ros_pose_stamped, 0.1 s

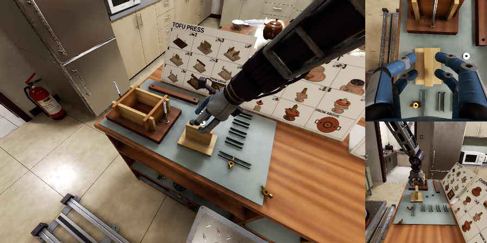R 602 323 149, -4 49 -87, 100 8 0, 32, tips 19 -24 146, 18 24 147, -18 24 146, -18 -24 146. Base. Camera 294 226 534, 55 29 -78, 47 -88 0
pose: {position: {x: 0.6017, y: 0.3234, z: 0.1492}, orientation: {x: -0.657, y: -0.711, z: -0.171, w: 0.185}}
gripper: {position: 0.0324}
thumb: {thumb_x: 0.0186, thumb_y: -0.0242, thumb_z: 0.1463}
index: {index_x: 0.0184, index_y: 0.0242, index_z: 0.1465}
middle: {middle_x: -0.0184, middle_y: 0.0244, middle_z: 0.1463}
ring: {ring_x: -0.0184, ring_y: -0.0245, ring_z: 0.1463}
base: {forward: 0.0000, left: 0.0000, turn_left: 0.000}

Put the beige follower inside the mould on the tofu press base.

pose: {position: {x: 0.6076, y: 0.3204, z: 0.1417}, orientation: {x: -0.657, y: -0.711, z: -0.170, w: 0.184}}
thumb: {thumb_x: 0.0186, thumb_y: -0.0247, thumb_z: 0.1462}
index: {index_x: 0.0184, index_y: 0.0248, index_z: 0.1463}
middle: {middle_x: -0.0184, middle_y: 0.0245, middle_z: 0.1463}
ring: {ring_x: -0.0184, ring_y: -0.0246, ring_z: 0.1463}
